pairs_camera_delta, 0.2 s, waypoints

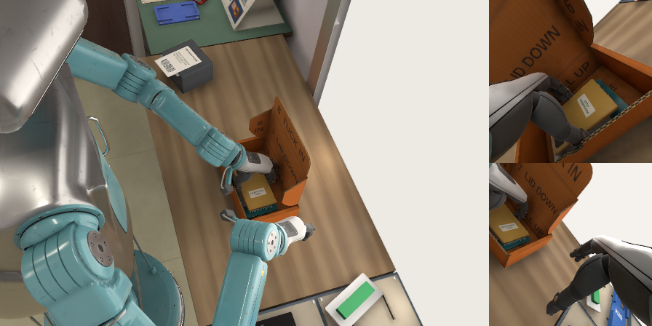R 82 181 1026, -7 53 85, 83 -43 34, 96, tips 15 -9 124, 21 102 125, 4 102 126. L 27 53 1213, -7 53 85, -94 26 -23, 72, tips 15 -2 124, 21 -88 126, 4 -89 125. Base. Camera 1883, 6 -53 -84

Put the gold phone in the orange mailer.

R: position x=+0 y=+0 z=+0 grip=-1 thumb thumb_x=+0 thumb_y=+0 thumb_z=+0 index index_x=+0 index_y=-1 index_z=+0 middle middle_x=+0 middle_y=+0 middle_z=+0 | L: position x=+0 y=+4 z=+6 rotation rx=+0.0 ry=+0.1 rz=-0.1 grip=-15 thumb thumb_x=+1 thumb_y=-18 thumb_z=+0 index index_x=-1 index_y=+12 index_z=+0 middle middle_x=+0 middle_y=+6 middle_z=+0
